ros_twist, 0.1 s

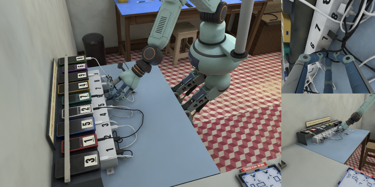R 602 356 37, 73 10 -68, -69 9 -72, 5, tips 0 -14 146, 7 5 145, -7 5 144. Base. Camera 655 1061 672, -18 -73 -66, -97 25 0

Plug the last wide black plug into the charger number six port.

twist: {linear: {x: 0.000, y: 0.000, z: 0.000}, angular: {x: 0.00, y: 0.00, z: 0.00}}
gripper: {position: 0.007}
thumb: {thumb_x: 0.000, thumb_y: -0.009, thumb_z: 0.011}
index: {index_x: -0.029, index_y: -0.028, index_z: -0.025}
middle: {middle_x: 0.024, middle_y: -0.023, middle_z: -0.020}
cmd_vel: {linear: {x: 0.000, y: 0.000}, angular: {z: 0.00}}
